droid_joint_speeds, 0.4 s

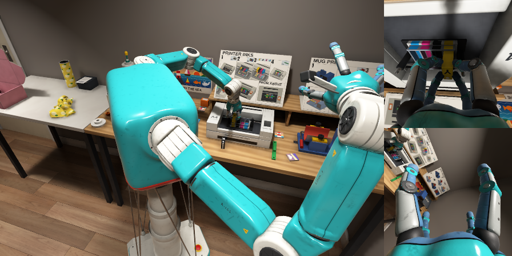R joints 33 66 43 107 -64 85 -122, 359 -398 1456, 61 79 -10, 74 -53 41, 126, tips 0 -73 123, 72 0 123, 0 72 123, -72 0 123. L joints 74 49 -86 96 -115 75 -107, 513 245 946, 25 19 -95, -96 -6 -26, 24, tips 0 18 121, 20 0 122, 0 -20 122, -19 0 122. Torso joints 547. Base. Camera -93 -723 1665, 27 77 -58, 94 -35 -1

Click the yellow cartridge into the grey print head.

[0.00, 0.00, 0.00, 0.00, 0.00, 0.00, 0.00, 0.00, 0.000, 0.000, 0.000, 0.000, 0.000, 0.000, 0.000, 0.000, 0.000, 0.000, 0.000, 0.000, -0.01, 0.00, 0.00, 0.01, -0.01, 0.00, 0.01, 0.93, 0.000, 0.002, 0.006, 0.000, -0.003, 0.002, 0.000, 0.000, 0.000, 0.000, -0.003, 0.000, 0.000, 0.000, 0.000, 0.000]
